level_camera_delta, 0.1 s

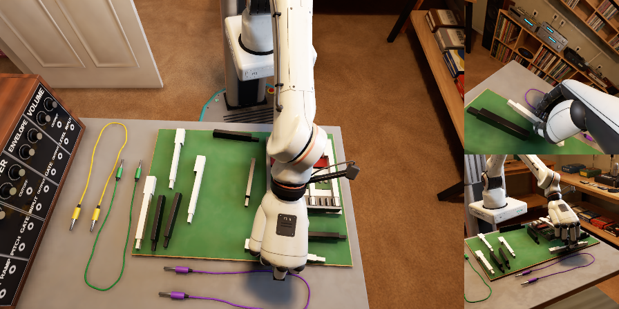R 99 649 97, -1 100 -2, -14 -3 -99, 8, tips 22 52 176, 34 81 178, 9 81 178, -14 57 89, -30 56 80. Camera 1545, -2 88 48, 100 3 0

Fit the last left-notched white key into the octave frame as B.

R500500500500500500492t501514495i499493497m500493497r500500496l500501497
